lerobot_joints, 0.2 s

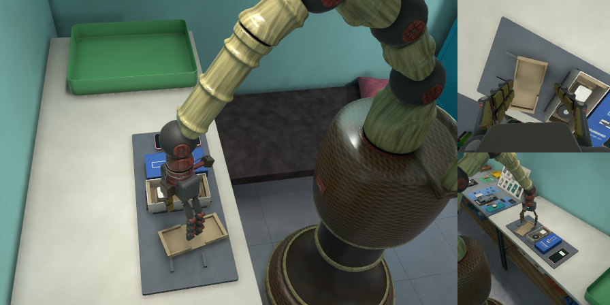R joints -6 36 18 92 5 33 -26, 633 83 78, 0 5 -100, 47 -88 -5, 94. Torso joints 247. Camera 710 718 1003, -20 -66 -72, -97 22 6
{"j1.pos": -6.4, "j2.pos": 35.6, "j3.pos": 18.1, "j4.pos": 92.4, "j5.pos": 5.5, "j6.pos": 33.2, "j7.pos": -25.9, "grip.pos": 71, "t1.pos": 247.4}

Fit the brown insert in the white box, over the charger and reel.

{"j1.pos": -7.3, "j2.pos": 37.6, "j3.pos": 18.1, "j4.pos": 90.9, "j5.pos": 7.0, "j6.pos": 32.9, "j7.pos": -15.8, "grip.pos": 71, "t1.pos": 247.4}
